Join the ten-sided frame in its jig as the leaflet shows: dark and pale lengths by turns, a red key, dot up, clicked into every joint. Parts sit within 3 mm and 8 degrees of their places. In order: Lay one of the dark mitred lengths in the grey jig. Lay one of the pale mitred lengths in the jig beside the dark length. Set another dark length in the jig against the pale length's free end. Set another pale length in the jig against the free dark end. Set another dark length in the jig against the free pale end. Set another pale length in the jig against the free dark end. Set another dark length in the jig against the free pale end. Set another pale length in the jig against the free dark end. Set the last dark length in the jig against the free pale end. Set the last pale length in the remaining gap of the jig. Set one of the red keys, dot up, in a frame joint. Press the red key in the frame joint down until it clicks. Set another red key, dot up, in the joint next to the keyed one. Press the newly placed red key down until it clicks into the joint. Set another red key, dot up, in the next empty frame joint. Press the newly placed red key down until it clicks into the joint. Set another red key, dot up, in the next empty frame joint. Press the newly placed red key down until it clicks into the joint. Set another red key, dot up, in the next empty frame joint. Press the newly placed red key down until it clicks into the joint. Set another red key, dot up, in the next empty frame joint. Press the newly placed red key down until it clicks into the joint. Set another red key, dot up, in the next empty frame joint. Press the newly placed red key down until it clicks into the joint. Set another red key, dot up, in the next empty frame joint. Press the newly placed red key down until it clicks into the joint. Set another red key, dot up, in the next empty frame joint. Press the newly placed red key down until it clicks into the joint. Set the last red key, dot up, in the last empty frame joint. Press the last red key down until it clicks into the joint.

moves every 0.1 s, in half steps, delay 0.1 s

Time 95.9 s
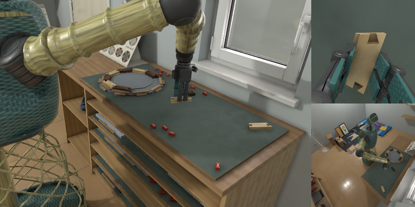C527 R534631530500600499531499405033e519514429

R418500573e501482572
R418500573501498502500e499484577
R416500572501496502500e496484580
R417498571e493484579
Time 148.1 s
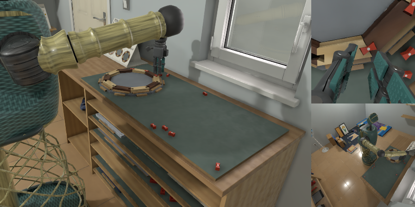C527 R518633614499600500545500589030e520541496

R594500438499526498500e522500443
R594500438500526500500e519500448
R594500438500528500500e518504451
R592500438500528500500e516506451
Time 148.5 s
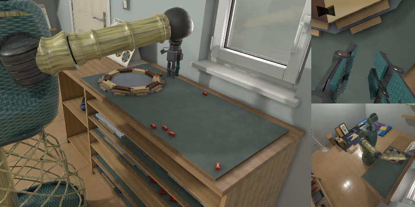C527 R539633600500600500562500578030e525542484

R593500440499526498500e514506457
R593498440499526498500e511504462
R593500440498526501500e510510462
R592500438500526500500e510512464
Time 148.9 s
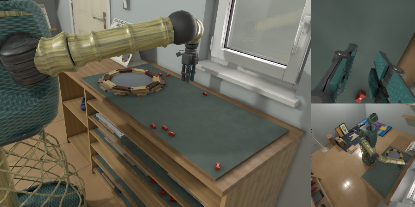C527 R557633589500600500575500566030e527543476

R584506444499526498500e509512471
R570512453499526498500
R547522470499524498500
R525526482499520498500
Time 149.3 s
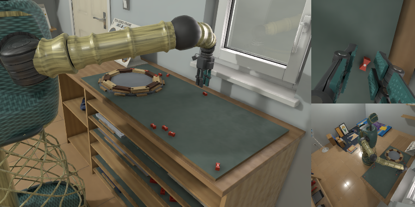C527 R577635576500600500588500548030e529546470

R510518492500512500500
hold
hold
hold
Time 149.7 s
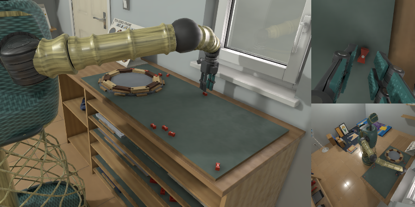C527 R579638574499600500591500541030e529547469

R497500503
hold
R497500503
R499500503
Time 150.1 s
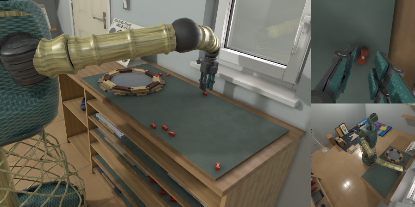C527 R579638574500600500591500541030e529547470

hold
hold
hold
R498514501
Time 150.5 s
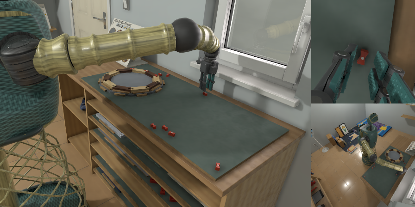C527 R579638575500600500591500541030e529547470

R499528503500502500500
R501530502
R500522500e503516501
R500512500e502512499
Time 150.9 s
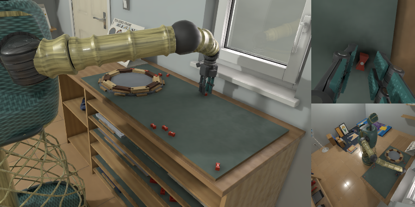C527 R579644575499600500592500540030e529550471

Re501504502
hold
R498500501
R498500501499500498470
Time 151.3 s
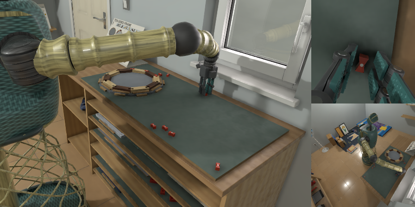C527 R579645575500600500592500540030e529551471

hold
R498498501500500500500
hold
hold
R500500500
